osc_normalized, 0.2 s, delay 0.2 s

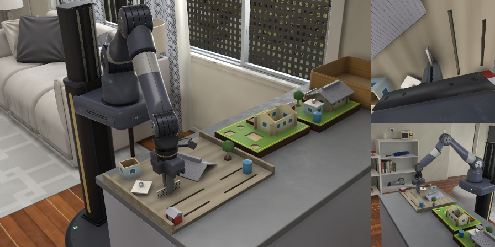R 529 -247 27, 0 0 -100, 99 -16 -1, 3. Base. Camera 1328 -1075 822, -59 68 -44, 76 64 -3

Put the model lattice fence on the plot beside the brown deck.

[-0.004, -0.003, 0.053, 0.000, 0.000, 0.000, 1.00, 0.000, 0.000, 0.000]
